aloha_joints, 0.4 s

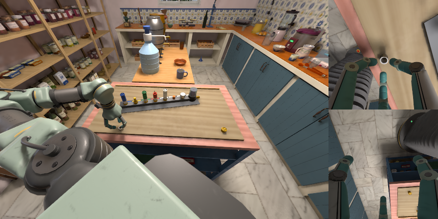R joints 108 69 -85 112 -127 137 83, 396 -381 268, 0 0 -100, 0 100 0, 142, tips 0 -82 147, 71 41 147, -71 41 147. L joints 96 109 -108 134 -130 100 41, 210 479 68, 0 0 -100, 69 73 0, 34, tips 0 25 146, 22 -12 146, -22 -12 147. Torso joints 358. Base. Head 39 46. Camera 86 50 574, 54 43 -73, 62 -78 0
[1.679, 1.909, -1.878, 2.338, -2.276, 1.746, 0.720, 0.24, 0.000, 0.025, 0.146, 0.022, -0.012, 0.146, -0.022, -0.012, 0.147, 1.886, 1.210, -1.484, 1.957, -2.224, 2.399, 1.453, 1.00, 0.000, -0.082, 0.147, 0.071, 0.041, 0.147, -0.071, 0.041, 0.147, 0.358, 0.000, 0.000, 0.000, 0.673, 0.810]

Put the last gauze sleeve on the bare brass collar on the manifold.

[1.701, 1.889, -2.024, 2.307, -2.310, 1.622, 0.785, 0.18, 0.000, 0.021, 0.146, 0.018, -0.010, 0.146, -0.018, -0.010, 0.147, 1.886, 1.210, -1.484, 1.956, -2.224, 2.399, 1.453, 1.00, 0.000, -0.082, 0.147, 0.071, 0.041, 0.147, -0.071, 0.041, 0.147, 0.358, 0.000, 0.000, 0.000, 0.674, 0.810]
